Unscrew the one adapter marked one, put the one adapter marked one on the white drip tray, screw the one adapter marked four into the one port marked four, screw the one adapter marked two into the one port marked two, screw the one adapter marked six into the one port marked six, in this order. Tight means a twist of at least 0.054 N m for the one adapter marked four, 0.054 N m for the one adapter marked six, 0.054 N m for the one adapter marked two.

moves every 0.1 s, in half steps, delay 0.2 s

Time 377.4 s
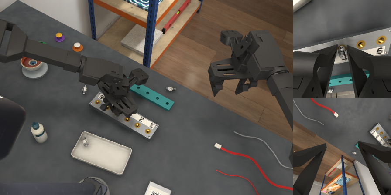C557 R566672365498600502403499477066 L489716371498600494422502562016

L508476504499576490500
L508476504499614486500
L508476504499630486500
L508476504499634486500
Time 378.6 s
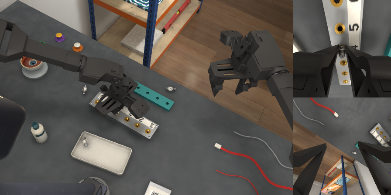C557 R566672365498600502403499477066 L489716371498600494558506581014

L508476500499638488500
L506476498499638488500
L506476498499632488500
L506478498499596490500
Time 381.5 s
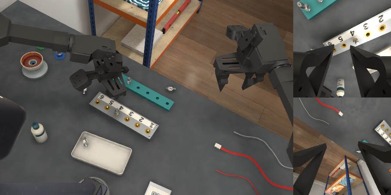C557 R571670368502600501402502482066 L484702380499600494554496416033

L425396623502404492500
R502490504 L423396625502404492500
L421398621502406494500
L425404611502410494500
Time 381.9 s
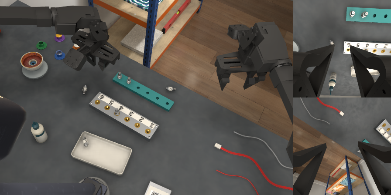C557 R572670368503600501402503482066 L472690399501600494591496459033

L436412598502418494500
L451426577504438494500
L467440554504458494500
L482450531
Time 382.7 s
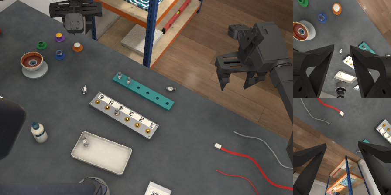C557 R572670368503600501402503482066 L457678421502600493598499518033

R498488504502494504500 L500466502
R494486504501484510500
R487490511499464520500
R477502519498444530500
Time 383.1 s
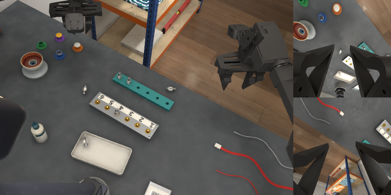C557 R572669369502600500402502481051 L457678421502600493598499519033

R462528536500428540500
R445552553505418548500
R430576566511418551500
R420588575517420555500
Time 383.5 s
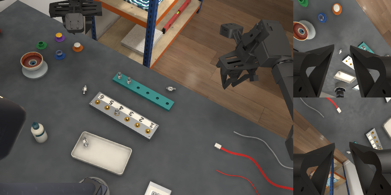C557 R568672371487599496413487452030 L457678421502600493598499519033

R415594579523426555500
R411594584529430554500
R409594584535436554500
R409592584539440554500
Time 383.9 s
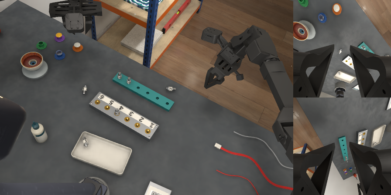C557 R556687381462592492449472418030 L457678421502600493598499519033

R407590580543446553500
R409588578547452551500
R424580565547460545500
R445566551542470537500
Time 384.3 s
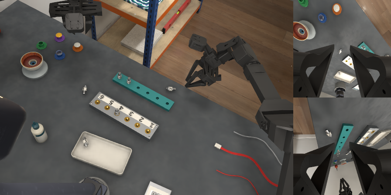C557 R543703393441580492488481403030 L457678421502600493598499519033

R468548532532482528500
R483528517519490519500
R493510510
R498502504504500506500
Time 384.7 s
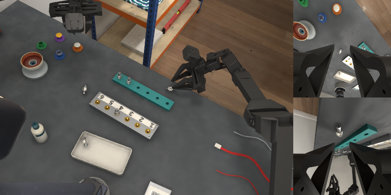C557 R535715399428569495507500400030 L457678421502600493598499519033

hold
hold
hold
hold
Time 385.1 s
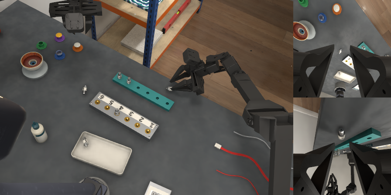C557 R534717399426567495508502400030 L457678421502600494598499519033

R496470508506502502500
R495454510510502503500
R493458510512504503500
R491472509512506503500
R490498505508506502500
R488516501504506502500
R490514501502504502500
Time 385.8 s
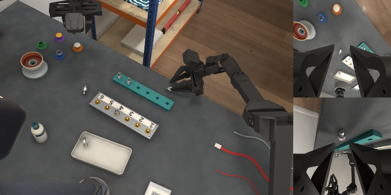C557 R534719399426567497507503400030 L457678421502600494598499519033

R494510500502502502478
hold
hold
hold
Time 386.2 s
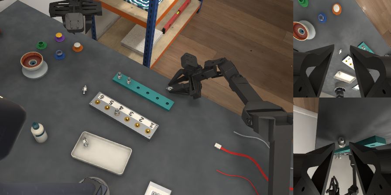C557 R533723399426567499504503400024 L457678421503600494598499519033

R496488504
R496462508506500502500
R497434514510500501500
R497416516
R497400516512500503500
R497386516
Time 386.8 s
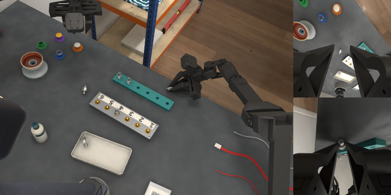C557 R533723399426567499504503400015 L457678421503600494598499519033

R499384516
R499392514
R499406512
R499418512
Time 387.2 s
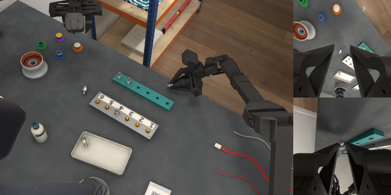C557 R533717399426567498504502400015 L457678421503600494598499519033

hold
hold
hold
R497430512
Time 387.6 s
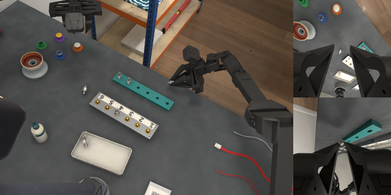C557 R533714399425567498504502400015 L457678421503600494598499519033

R495424510510502501500
R490416501498508500500
R483414487484518499500
R472418474466534498500
R465428460448550497500
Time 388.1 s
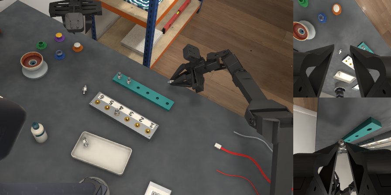C557 R533712399426567498503500400015 L457678421503600494598499519033

R459440450434562494500
R457446447427568492500
R455448447425570491500
R457450447425572489500
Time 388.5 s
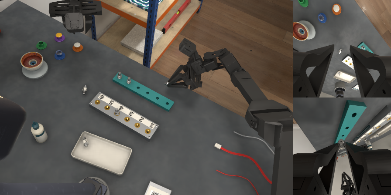C557 R530709395427568496483476404015 L457678421503600494598499519033

R457452447425574487500
R457452447425574487500
R455454445425574485500
R455454445427574484500
